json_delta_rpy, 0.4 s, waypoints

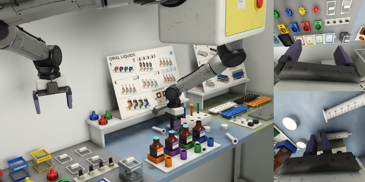R 388 -382 886, -6 3 -100, 91 -41 -7, 17. L 472 231 1159, 0 0 -100, -47 -88 0, 94. Base. Camera -389 795 1486, 63 -73 -28, -77 -64 -5

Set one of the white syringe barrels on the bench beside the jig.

{"right": {"position": {"x": -0.2, "y": 0.1, "z": -0.1}, "rotation": {"roll": -0.3, "pitch": -0.2, "yaw": 0.0}, "grip": 0.02}, "left": {"position": {"x": 0.0, "y": 0.1, "z": -0.3}}}
